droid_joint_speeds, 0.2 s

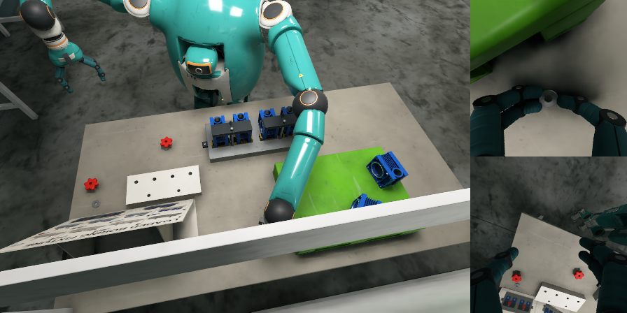R joints 69 113 -48 129 112 -85 -102, 308 -380 223, 0 0 -100, -77 64 0, 95, tips 0 -57 145, 12 56 147, -12 56 147. L joints 85 49 -89 44 -77 72 5, 610 358 -1, 0 0 -100, 100 -9 0, 19, tips 0 20 129, 12 -16 130, -12 -16 130. Torso joints 471. Base. Camera 808 304 822, -48 -14 -87, -25 97 -1

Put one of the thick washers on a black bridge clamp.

[0.00, 0.00, 0.00, 0.00, 0.00, 0.00, 0.00, 0.24, 0.000, 0.000, 0.000, 0.000, 0.000, 0.000, 0.000, 0.000, 0.000, 0.00, 0.00, 0.00, -0.01, 0.00, 0.00, 0.00, 0.96, 0.000, 0.000, 0.000, 0.000, 0.000, 0.000, 0.000, 0.000, 0.000, 0.000, 0.000, 0.000, 0.00]
